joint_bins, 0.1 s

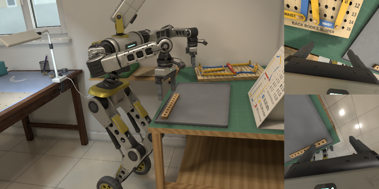R joints 89 53 -76 87 89 -104 34, 490 -310 163, 0 0 -100, 0 -100 0, 110. L joints 71 87 -67 121 -89 94 59, 336 375 109, 0 0 -100, 42 -91 0, 110. Torso joints 308. Base. Camera 1002 -1280 564, -52 78 -34, 85 52 -9

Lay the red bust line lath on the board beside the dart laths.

128 128 128 128 128 128 128 255 140 113 120 129 129 133 144 254 127 128 128 128
